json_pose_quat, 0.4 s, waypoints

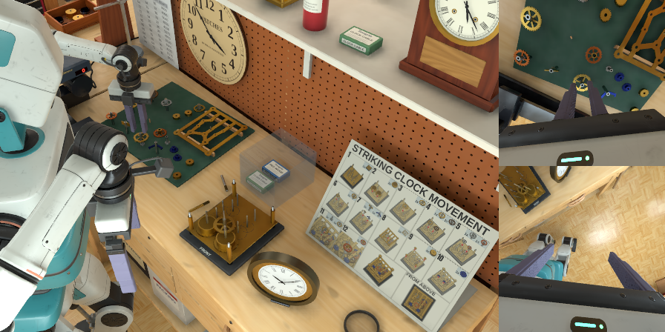R 301 -265 412, 0 0 -100, 0 -100 0, 128. L 231 480 80, 0 0 -100, 96 -27 0, 25. Base. Camera 465 -866 1199, 6 71 -70, 100 -10 -1
{"right": {"position": [0.301, -0.265, 0.412], "rotation": [0.001, -1.000, 0.000, 0.000], "gripper": 0.128}, "left": {"position": [0.231, 0.480, 0.080], "rotation": [0.000, 0.797, 0.604, -0.001], "gripper": 0.025}, "base": [0.000, 0.000, 0.000]}

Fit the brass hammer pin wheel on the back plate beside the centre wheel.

{"left": {"position": [0.231, 0.478, 0.070], "rotation": [0.000, 0.797, 0.604, 0.000]}}
